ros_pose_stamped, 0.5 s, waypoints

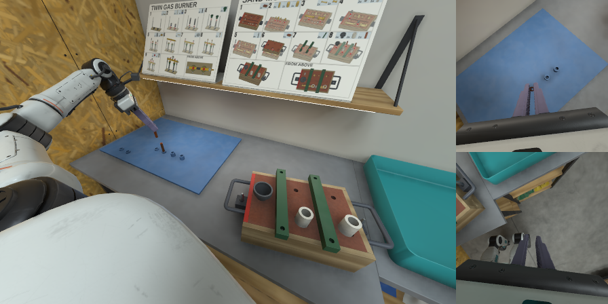R 330 -300 198, 0 0 -100, -26 -97 0, 20. L 328 721 147, 40 -9 -91, -26 -97 -1, 11. Base. Head 45 38. Camera 132 61 478, 56 55 -61, 70 -71 0
right_pose: {position: {x: 0.3299, y: -0.2998, z: 0.1982}, orientation: {x: -0.991, y: 0.131, z: 0.000, w: 0.002}}
right_gripper: {position: 0.0199}
left_pose: {position: {x: 0.3284, y: 0.7213, z: 0.1473}, orientation: {x: 0.970, y: -0.127, z: 0.207, w: 0.021}}
left_gripper: {position: 0.0106}
base: {forward: 0.0000, left: 0.0000, turn_left: 0.000}
head: {pan: 0.779, tilt: 0.660}

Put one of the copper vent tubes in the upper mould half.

left_pose: {position: {x: 0.3802, y: 0.5362, z: 0.1795}, orientation: {x: 0.956, y: -0.207, z: 0.203, w: 0.045}}
left_gripper: {position: 0.0000}
